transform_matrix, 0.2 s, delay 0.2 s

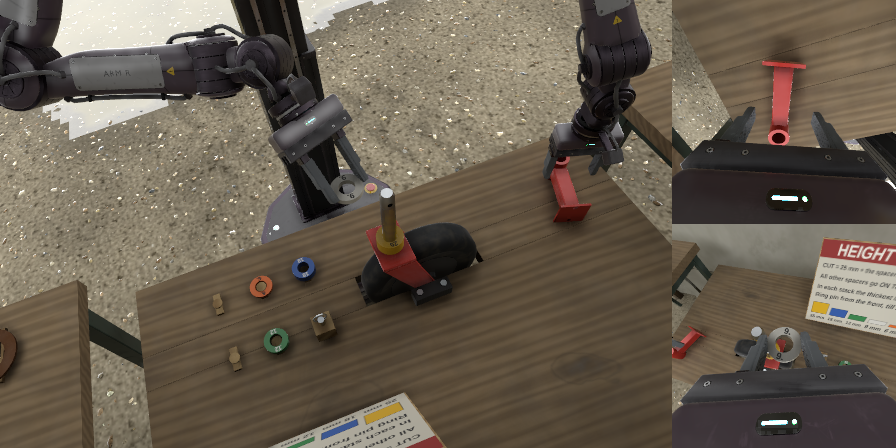R 459 -39 1070, 70 21 -68, 28 -96 0, 46. L 457 437 815, 0 0 -100, -39 -92 0, 80. Base. Camera 858 -140 1614, -53 10 -84, 38 92 -13
right matrix: 0.657 0.283 0.699 0.459 0.190 -0.959 0.209 -0.039 0.730 -0.005 -0.684 1.070; gripper: 0.046
left matrix: 0.921 -0.390 -0.002 0.457 -0.390 -0.921 0.002 0.437 -0.003 -0.001 -1.000 0.815; gripper: 0.080
base: 0.000 0.000 0.000

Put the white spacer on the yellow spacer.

right matrix: 0.657 0.283 0.699 0.477 0.190 -0.959 0.211 0.015 0.730 -0.006 -0.684 1.063; gripper: 0.040
left matrix: 0.921 -0.390 -0.002 0.458 -0.390 -0.921 0.003 0.437 -0.003 -0.002 -1.000 0.815
